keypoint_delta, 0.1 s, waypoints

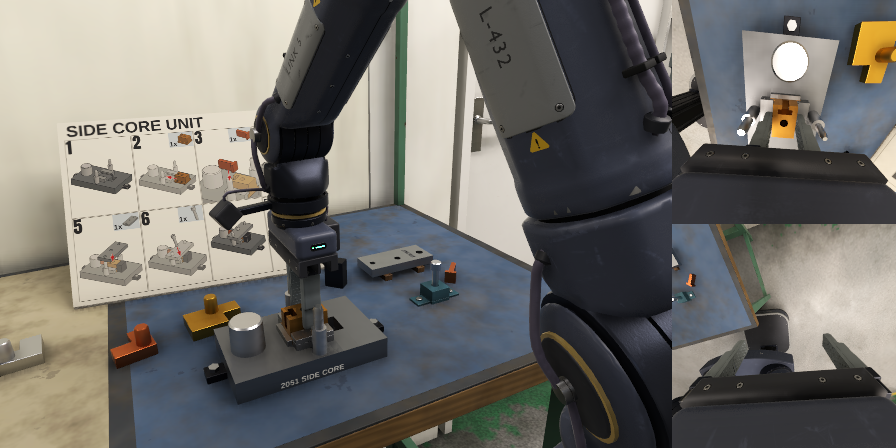R 510 53 665, 0 100 0, 97 0 24, 110. L -49 304 516, 0 100 0, -42 0 91, 32. Base. Camera 363, -1 35 94, 100 3 0

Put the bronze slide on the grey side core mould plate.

R500500500 L500500500496499509504500491 B500500500
